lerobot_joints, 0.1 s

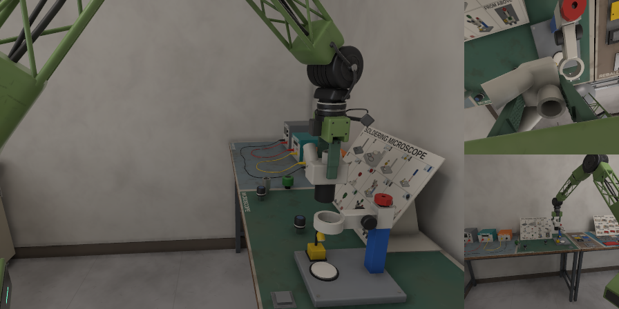R joints 5 34 97 0 49 24, 860 -74 243, 0 0 -100, -49 -87 0, 58. Torso joints 641. Base. Camera 307 -531 498, 51 81 -29, 84 -54 -2
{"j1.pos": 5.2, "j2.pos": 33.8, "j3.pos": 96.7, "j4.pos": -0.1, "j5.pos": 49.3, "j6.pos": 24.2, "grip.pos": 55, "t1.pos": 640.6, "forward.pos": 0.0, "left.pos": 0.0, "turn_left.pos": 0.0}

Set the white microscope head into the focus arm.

{"j1.pos": 5.7, "j2.pos": 32.9, "j3.pos": 96.8, "j4.pos": -0.1, "j5.pos": 50.1, "j6.pos": 6.7, "grip.pos": 42, "t1.pos": 640.8, "forward.pos": 0.0, "left.pos": 0.0, "turn_left.pos": 0.0}
